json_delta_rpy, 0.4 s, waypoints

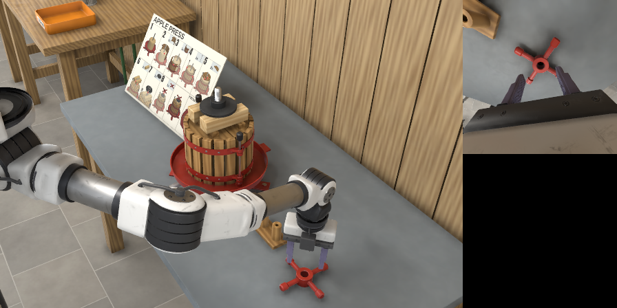R 766 -268 77, -1 0 -100, 69 -72 -1, 62. Base. Camera 161 -899 1048, 42 67 -61, 85 -53 0

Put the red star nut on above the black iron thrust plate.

{"arm": {"position": {"x": 2.5, "y": 0.3, "z": -59.5}}}
